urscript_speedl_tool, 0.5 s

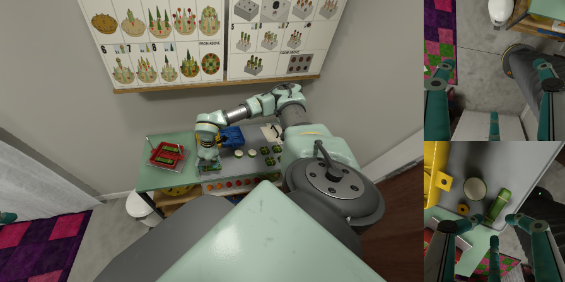R -15 562 361, 0 100 0, 11 0 -99, 46, tips 0 -31 147, 26 15 146, -27 15 147. L -440 297 6, 0 100 0, 64 0 77, 142, tips 0 82 147, 71 -41 147, -71 -41 147. Base. Head -39 48. Camera 633, 0 74 67, 100 0 0

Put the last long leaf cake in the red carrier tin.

speedl(in_tool([-0.003, 0.000, 0.054, 0.01, 0.02, 0.00]), a=5) # right
rq_move(172) # right
set_thumb([0.000, 0.000, 0.000]) # right
set_index([0.000, 0.000, 0.000]) # right
set_middle([0.000, 0.000, 0.000]) # right
speedl(in_tool([0.000, 0.000, 0.000, 0.00, 0.00, 0.00]), a=5) # left
rq_move(0) # left
set_thumb([0.000, 0.000, 0.000]) # left
set_index([0.000, 0.000, 0.000]) # left
set_middle([0.000, 0.000, 0.000]) # left
set_base([0.000, 0.000, 0.000])
set_head([0.00, 0.00])
